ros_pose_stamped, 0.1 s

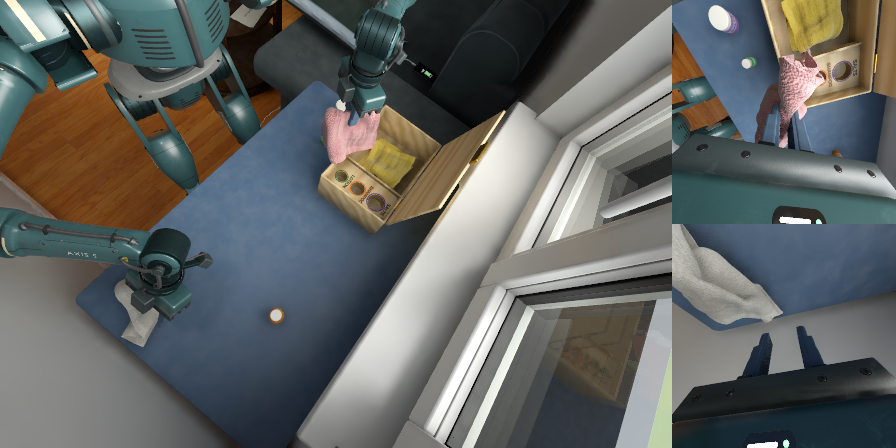R 502 -370 867, 12 -51 -85, 98 22 1, 36. L 431 198 1007, 0 0 -100, 96 -29 0, 11. Base. Camera 693 -198 1576, -15 33 -93, 64 75 17
right_pose: {position: {x: 0.5016, y: -0.3695, z: 0.8668}, orientation: {x: 0.603, y: 0.749, z: -0.169, w: 0.217}}
right_gripper: {position: 0.0357}
left_pose: {position: {x: 0.4315, y: 0.1976, z: 1.0068}, orientation: {x: -0.804, y: -0.595, z: 0.000, w: 0.002}}
left_gripper: {position: 0.0112}
base: {forward: 0.0000, left: 0.0000, turn_left: 0.000}

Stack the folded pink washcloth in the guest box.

right_pose: {position: {x: 0.5017, y: -0.3695, z: 0.8666}, orientation: {x: 0.603, y: 0.749, z: -0.169, w: 0.217}}
left_pose: {position: {x: 0.4461, y: 0.2187, z: 1.0072}, orientation: {x: -0.853, y: -0.522, z: -0.001, w: 0.002}}
left_gripper: {position: 0.0063}
base: {forward: 0.0000, left: 0.0001, turn_left: 0.000}
